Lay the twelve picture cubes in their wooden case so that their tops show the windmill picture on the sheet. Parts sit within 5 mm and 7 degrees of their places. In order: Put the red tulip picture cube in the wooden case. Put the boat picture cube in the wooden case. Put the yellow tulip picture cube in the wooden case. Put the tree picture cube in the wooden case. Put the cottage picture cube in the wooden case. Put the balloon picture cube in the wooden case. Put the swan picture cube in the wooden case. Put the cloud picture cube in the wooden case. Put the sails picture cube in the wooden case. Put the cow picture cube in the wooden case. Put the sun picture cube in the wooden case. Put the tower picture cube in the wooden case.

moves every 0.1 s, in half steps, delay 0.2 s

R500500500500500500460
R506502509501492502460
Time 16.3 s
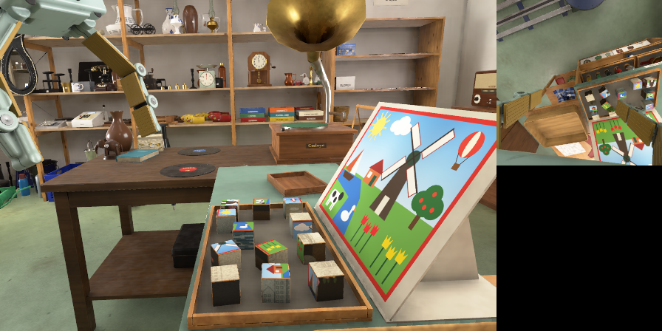C514 R454516350531594490539497592176e376331378

R516508523500478506460
R530516542499462511500
R543520561499450513500
R554522577501442510500
R560526585504440507500
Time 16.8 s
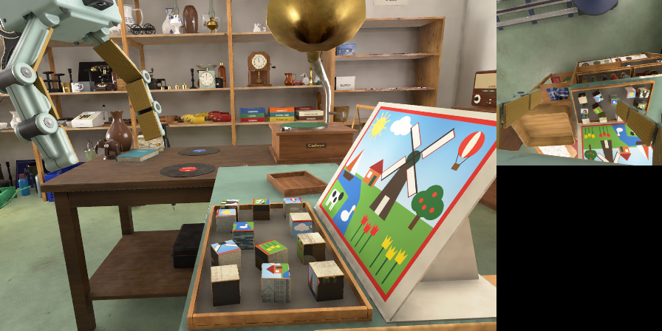C514 R460519358526596496514500599176e383334379

R564528591508438506460
R566528594509436504460
R568530598511436501460
R568532598514436498460
R569534597515436496460
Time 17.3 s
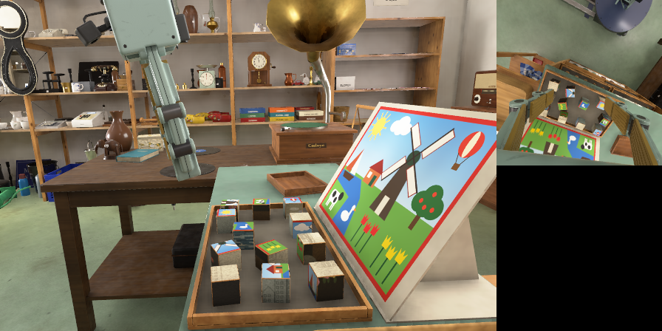C514 R476527382516598511457497590116e401344384

R569536597518438491460
R568538598520438489467
R566540594521440486500
R564542591523442484500
R560544585524444483500
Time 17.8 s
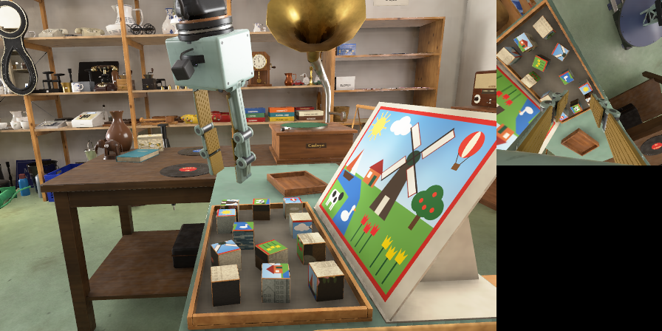C514 R494537408508595529414491551054e421359390

R553542573524450481500
R542536555522460482500
R528524534519474485500
R518516520514484490500
R508508508509494494500
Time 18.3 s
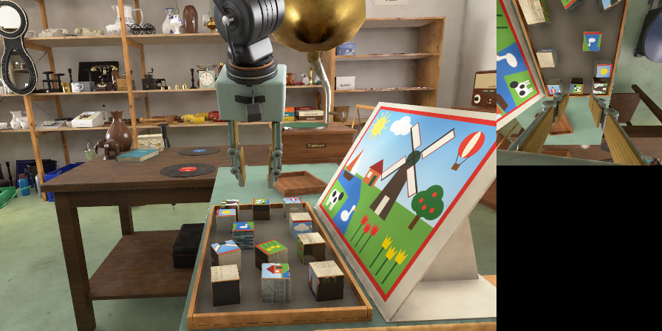C514 R505547425502589546401497510054e437374391

hold
R500500500503500497500
R502500499
hold
hold
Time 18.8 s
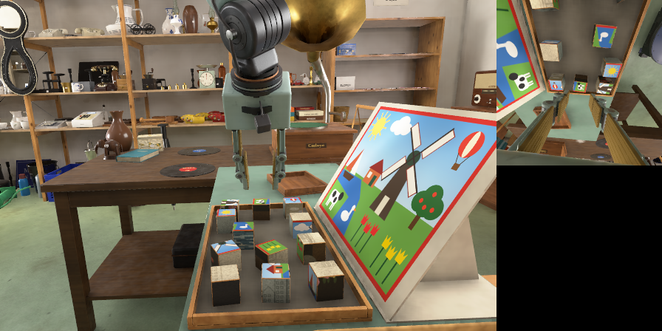C514 R506549426503587549400500506054e439377390

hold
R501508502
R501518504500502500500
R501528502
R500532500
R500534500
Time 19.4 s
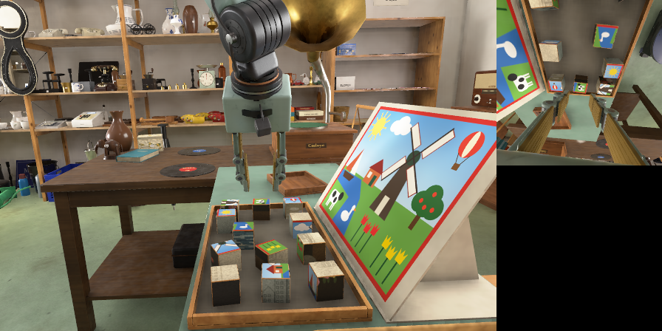C514 R507551427503587550400500507054e441379390

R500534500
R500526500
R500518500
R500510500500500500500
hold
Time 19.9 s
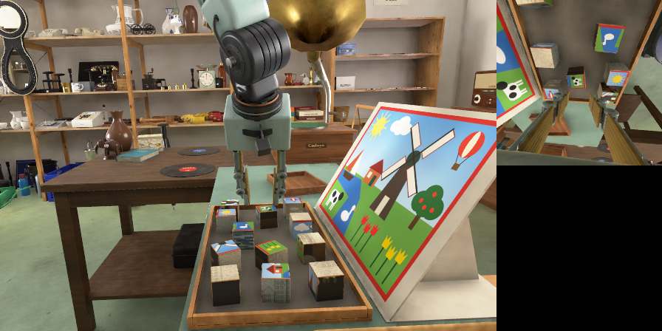C514 R507559427503587550400500507054e445384389

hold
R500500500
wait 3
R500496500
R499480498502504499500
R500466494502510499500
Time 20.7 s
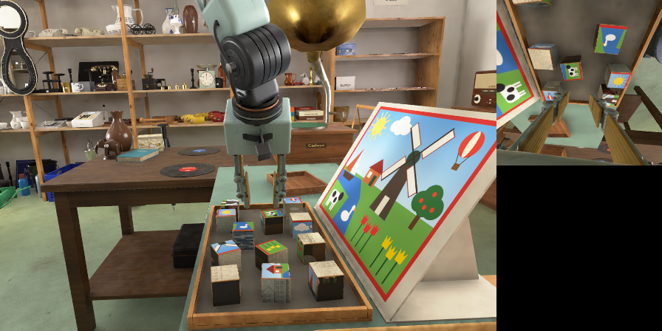C514 R507560427503587550400500507054e445384389

R505464478506526498500
R507472463510540497500
R509478450512550497500
R512482443507552496500
R515486440505552497500
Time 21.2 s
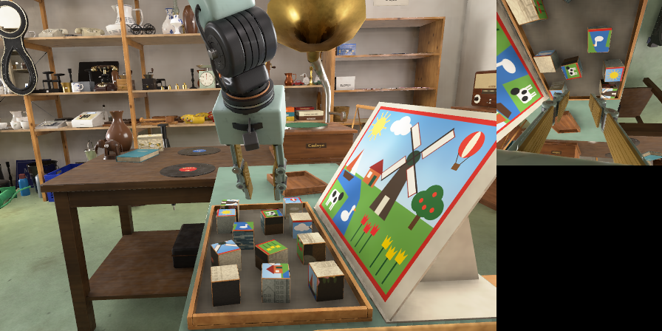C514 R508552421516584552404500529054e438377383

R515488438503550497500
R516492436500550500500
R516492436498548501500
R518494437498546499500
R521498439496546499500
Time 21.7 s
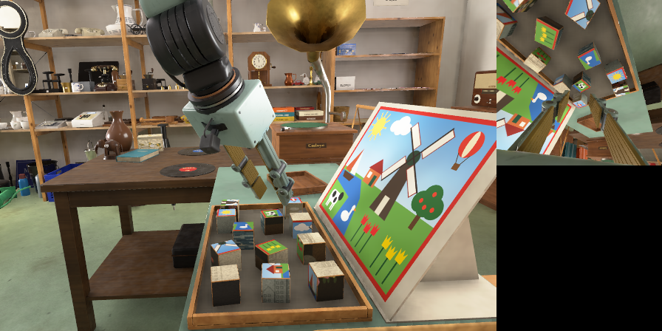C514 R512549404540582542428499570054e432371377

R519500439494546502500
R519500441495544503500
R520504443495544503500
R521508447495542503500
R516510459495536503500
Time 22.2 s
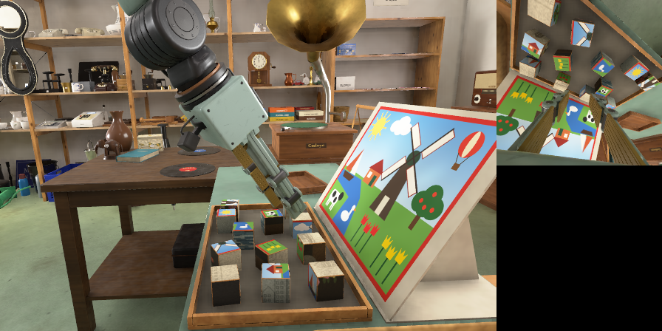C514 R517549388552583522462499593054e430369378

R513512472497528503500
R508508483497518503500
R506504490496512501500
R505502497498506501500
hold
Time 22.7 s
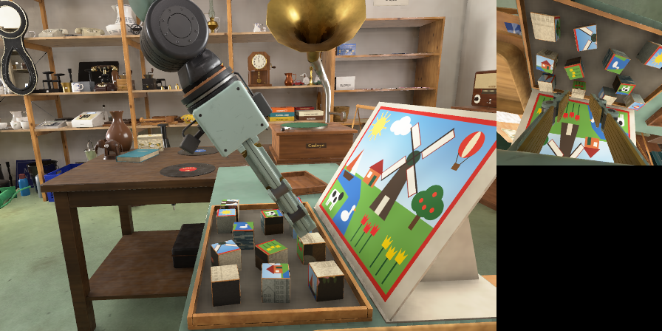C514 R519552379553585508487499599054e432370380

hold
hold
hold
hold
R499508502
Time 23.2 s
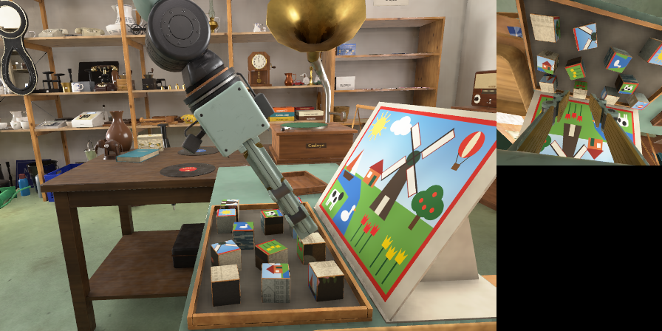C514 R520552379553585506488500599054e432370381

R499520504500498500500
R501536502
R502546499
R502538499
R498522501
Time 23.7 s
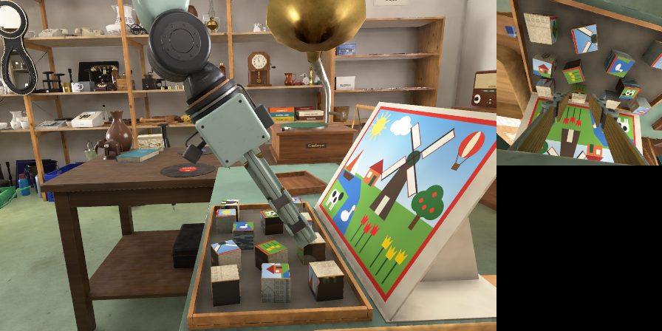C514 R520559379552585507487500599054e437376380

R498506501
R500504500
hold
hold
hold
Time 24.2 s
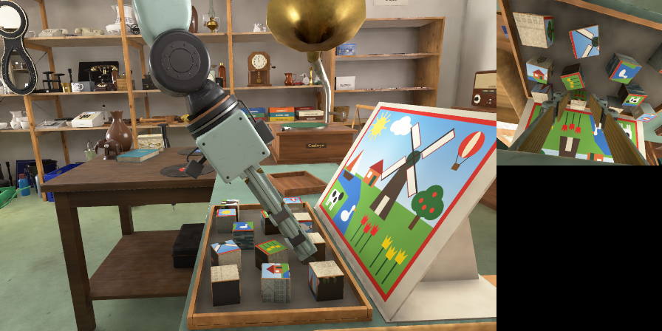C514 R520562379553585507488500599054e439378379

R500500500500500500460
R500500500500500500460
R500500500500500500460
R500500500500500500460
R500500500500500500490
R500500500500500500490
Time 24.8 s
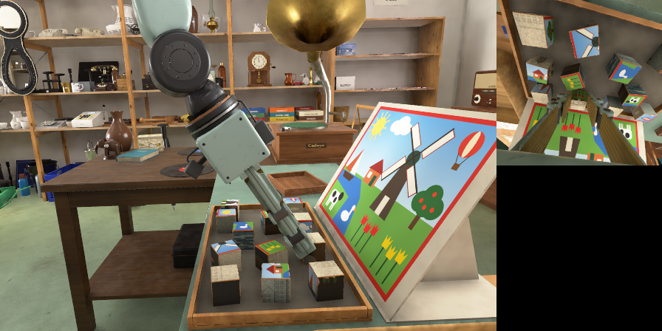C514 R520562379553585507488500599039e439378379

R500486500500500500490
R500462500
R500442508496492501500
R503434520488476501500
R508440537480460503500
R513452557472450503500
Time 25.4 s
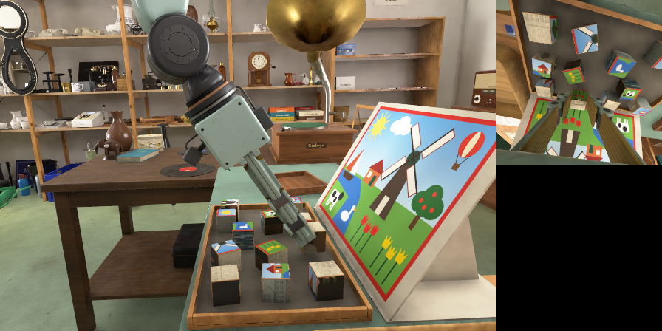C514 R520553380552585507483502599039e432370382

R516466566467448507500
R516476566461450508500
R511480557459460511500
R510486547462470512500
R511490551463470510500
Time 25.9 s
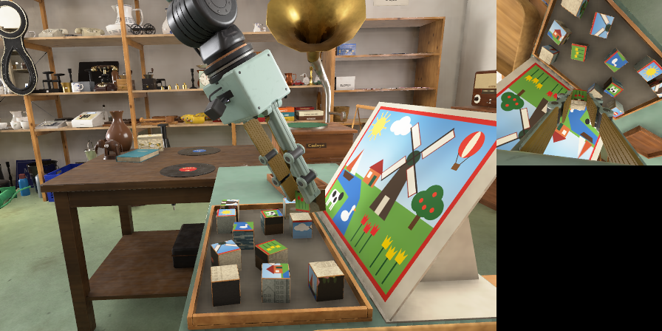C514 R523543395544590503441526577039e428364397

R518484568462458506500
R519484586461446502500
R515488595461442502500
R517490595460442498500
R515494595460442498500
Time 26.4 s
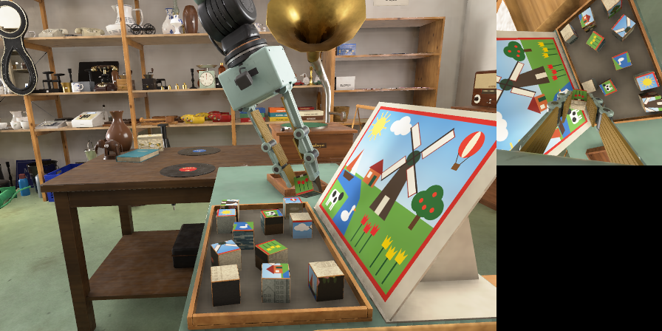C514 R526540413541591488417542536039e427365417

R516494597462442496500
R514498598461444494500
R514500598461442492500
R514502600461442492500
R514506598462442489500
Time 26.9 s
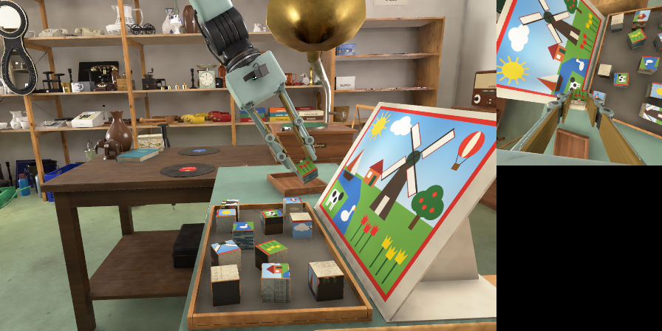C514 R530539439551583480416545471039e426369439

R514508598463442487500
R514510600463442487500
R515512602465440486500
R514518598467440484500
R513522596470440481500
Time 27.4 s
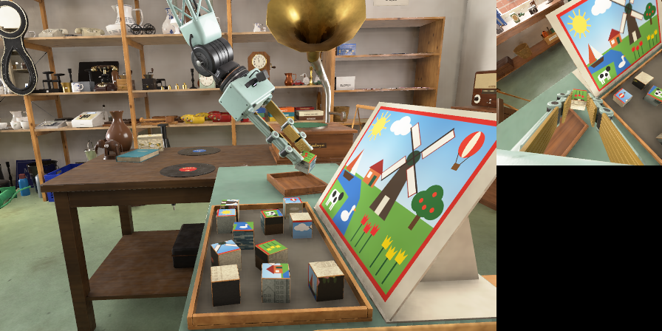C514 R534540465568571484450530419039e426377457

R514526591473440482500
R515528587476442481500
R511532574481448484500
R508530554488456487500
R506524531493468489500
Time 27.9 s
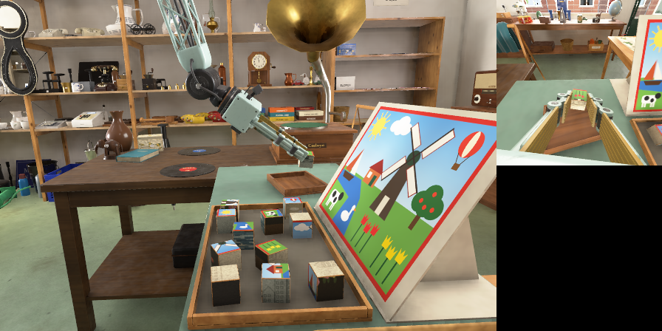C514 R537547491581558505501507400039e432389466

R506518513497480495500
R503510503499488498500
R501504496500496500500
hold
R499500498500500500500
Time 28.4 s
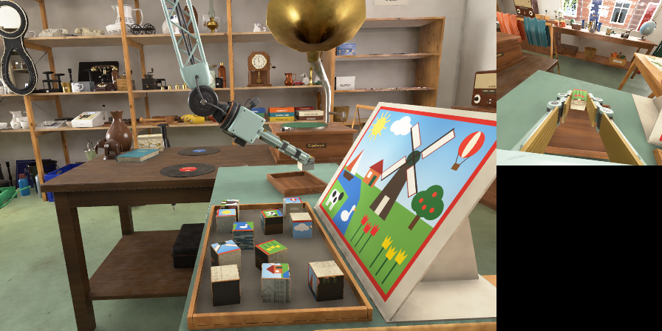C514 R538551498583553519522500403039e436394465

hold
hold
R501504498
R502512499499502502500
R502520499
R500526500
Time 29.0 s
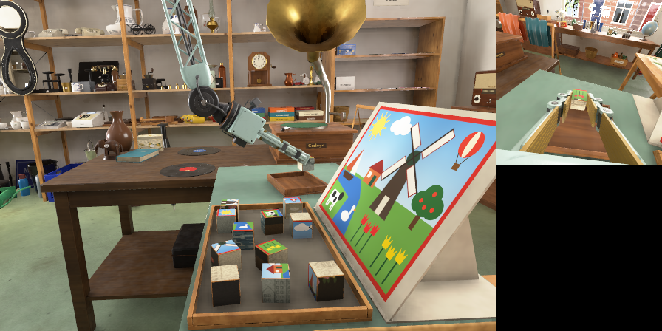C514 R539552497583553519522500403039e437395465

R499528498
R500526500
R502522499
R502520501
R502516499
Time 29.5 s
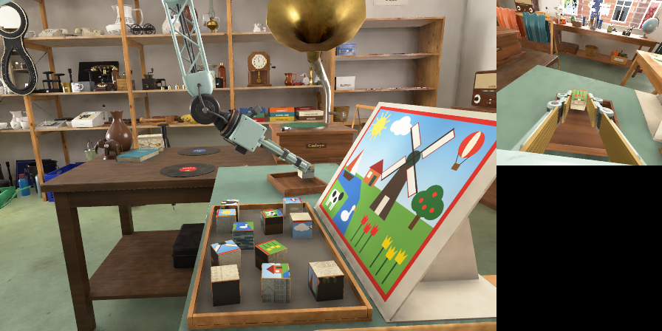C514 R539558497582554518522500402039e439400466

R500510500
hold
hold
R500502500500500500515
hold
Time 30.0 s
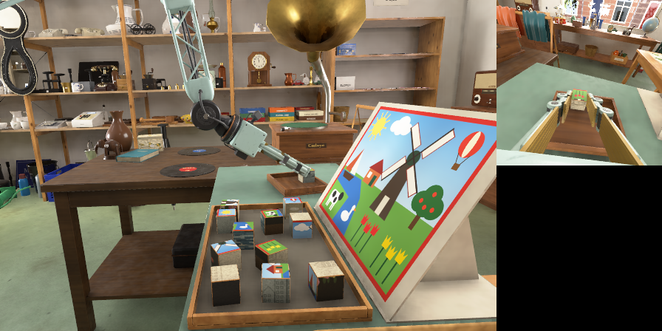C514 R539561497582554518522500402039e440402467

hold
hold
R500494500
R500472500
R499450496496496501500
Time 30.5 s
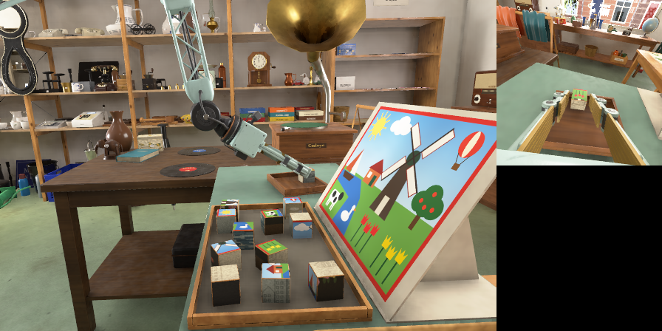C514 R539561497582553518522500402054e440402467

R497442472479484499500
R496450445462468498500
R490460418449458497500
R487468398446456498500
R486474384444454498500
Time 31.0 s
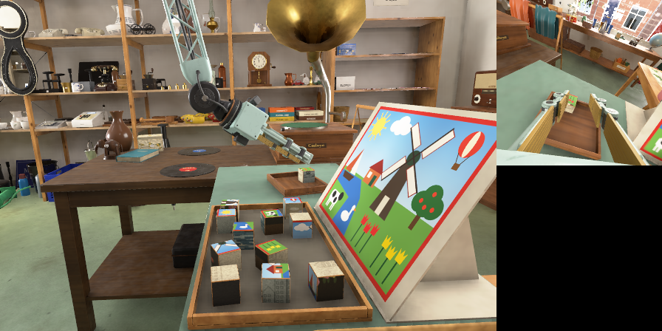C514 R538548487580557521540476412054e437388455

R486480377444454498500
R484486372446454498500
R484490372446456498500
R484494372448456497500
R482494372448456497500
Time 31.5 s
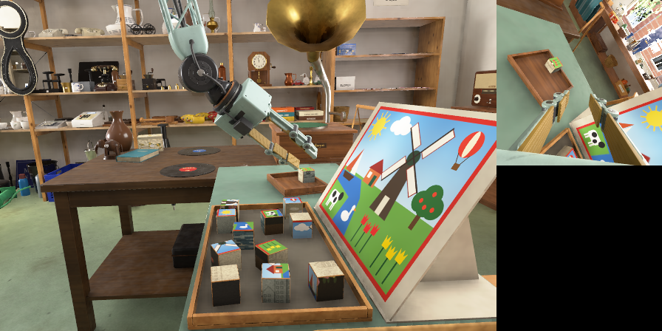C514 R534543455573565521567439458054e436376428

R482498370448456499500
R485498374450456499500
R484500372450456499500
R482504370450456499500
R482504372450454499500
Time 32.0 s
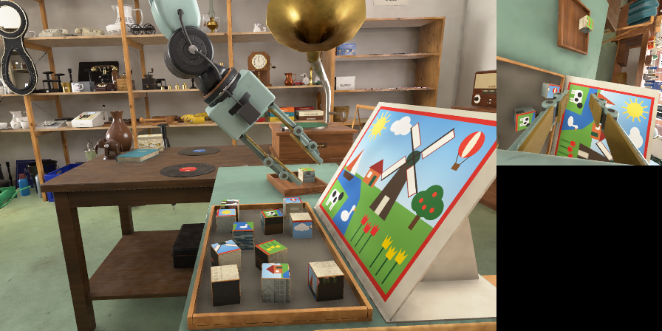C514 R529542421567572519569431520054e433370404

R485506374450454499500
R485508374450452499500
R483512374451450501500
R484514378451450501500
R485516382451448501500
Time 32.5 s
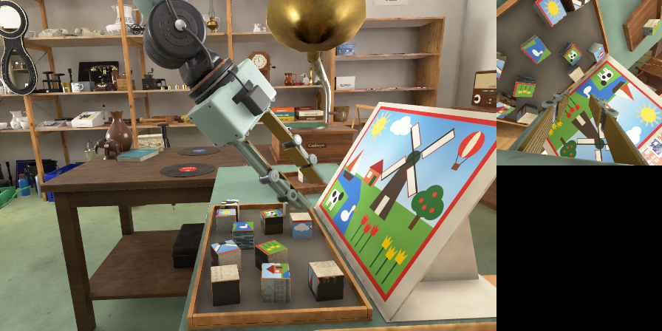C514 R525544387561578514544452576054e430368382

R487520390451448503500
R490522399453450502500
R491522422459456503500
R493518444468466502500
R498514469480478503500
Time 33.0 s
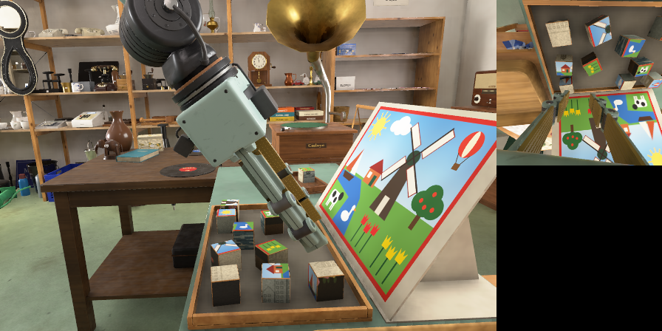C514 R521550359555583509500489599054e429371365

R500510484488488503500
R500504494494496502500
hold
hold
hold
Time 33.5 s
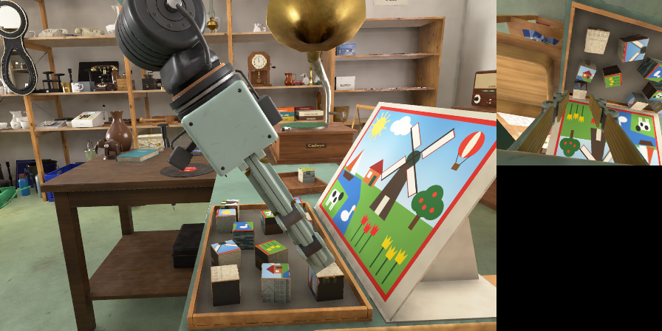C514 R520552354553585507488499599054e430373363

hold
R502508499
R502520499
R502536499
R500544500
R500538500
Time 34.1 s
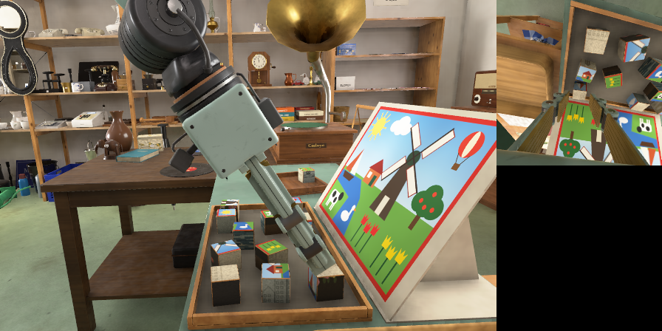C514 R521555354552585507488499599054e432375363

R500522500
R498508499
R500504500
hold
hold
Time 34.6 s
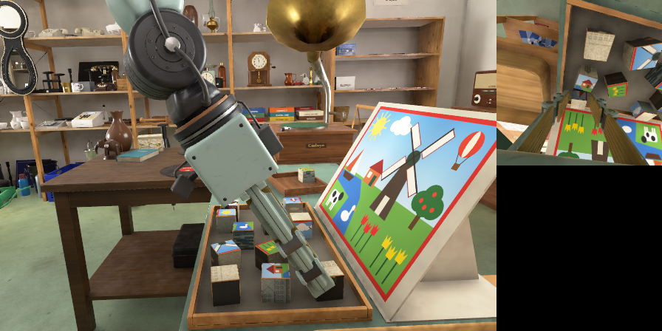C514 R521562354553585507488500599054e436380362

hold
R500500500500500500460
R500500500500500500460
R500500500500500500460
R500500500500500500460
R500500500499500498490
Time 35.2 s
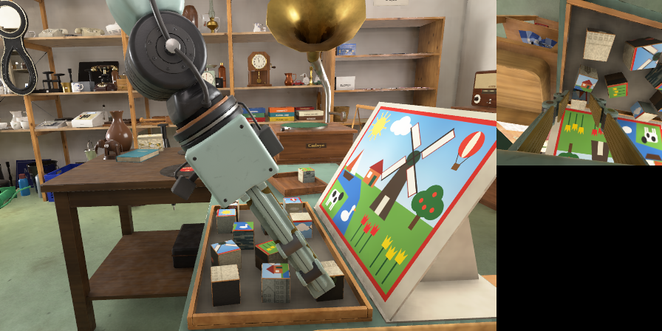C514 R521562355553585507488500599043e436380362

R500500500499500498490
R500496500500500500490
R500474500
R499452502502504499500
R498446517514520498500
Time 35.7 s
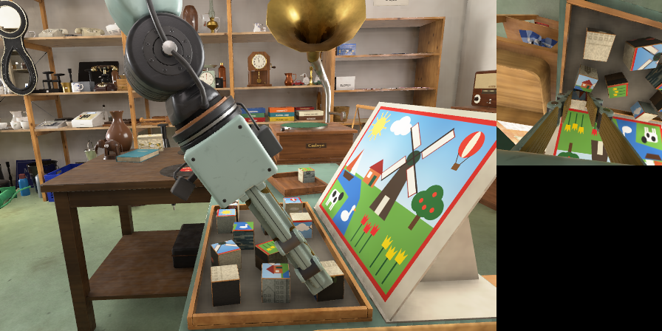C514 R521561355553584507488500599039e435378362

R503454536528538497500
R507464556538548496500
R509466572545552496500
R508474585547552496500
R510478591547552496500
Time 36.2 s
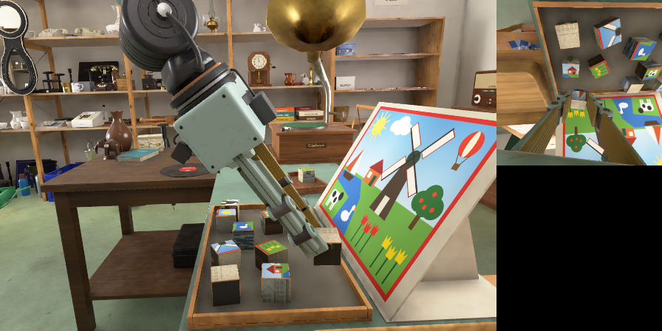C514 R522548363557582508518478596039e429370370

R511482594549550497500
R512486598549548499500
R511488603551548499500
R510488607551548499500
R512490608552546501500
